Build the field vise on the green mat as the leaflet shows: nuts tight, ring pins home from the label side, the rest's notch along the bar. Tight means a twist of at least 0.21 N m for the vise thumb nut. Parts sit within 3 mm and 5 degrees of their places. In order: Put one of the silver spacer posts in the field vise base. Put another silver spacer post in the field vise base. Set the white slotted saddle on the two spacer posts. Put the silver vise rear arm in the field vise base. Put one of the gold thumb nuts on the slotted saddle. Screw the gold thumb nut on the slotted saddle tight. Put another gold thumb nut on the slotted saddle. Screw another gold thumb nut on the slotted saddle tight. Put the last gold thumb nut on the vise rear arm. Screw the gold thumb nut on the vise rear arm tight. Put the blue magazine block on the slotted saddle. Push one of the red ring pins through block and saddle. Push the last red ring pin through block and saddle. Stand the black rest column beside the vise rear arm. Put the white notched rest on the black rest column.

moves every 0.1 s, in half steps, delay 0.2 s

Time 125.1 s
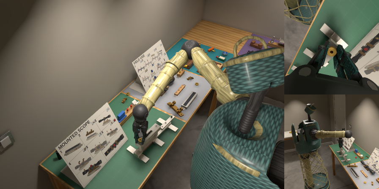C542 R500804487500600500406500533024e575700570

hold
R500500500500498500513
R500502500500494500500e502506501
R500504500500482500500e502508501
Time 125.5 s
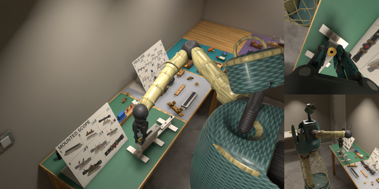C542 R500804487500600500406500534024e575700570

R501506498500464500500
R499504497502434501500
R499502497502408501500
R498500499500398500500e496486498
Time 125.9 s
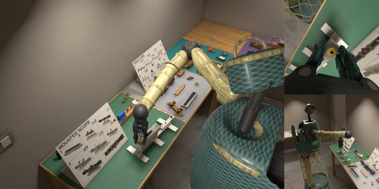C542 R501805487500600500400500507037e574700570

R500498500500396500500
R500498500500394500500
R501500498501394498500e493486496
R499500497501396498500
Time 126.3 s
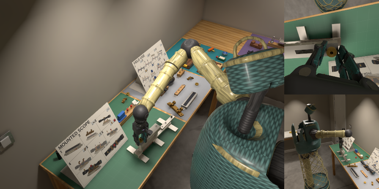C542 R500805487499600500424499435037e573696569

R498498499500396500500
R500498500500394500500e494484494
R503502499500394500500
R500500500500396500500e494490494
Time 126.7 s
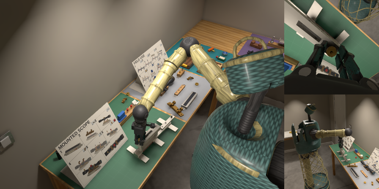C542 R500805487499600500493500400037e571693568

R498498499501396498500
R501500498501394498500
R501500498500394500500e494488494
R498498499500396500500
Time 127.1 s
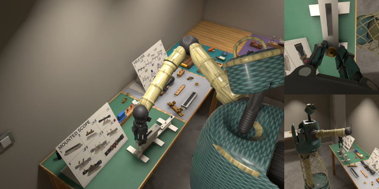C542 R500805487500600500558500418037e570691567

R500500500500396500500e494488494
R500500500500394500500
R501500498501394498500e496490498
R499498497501396498500
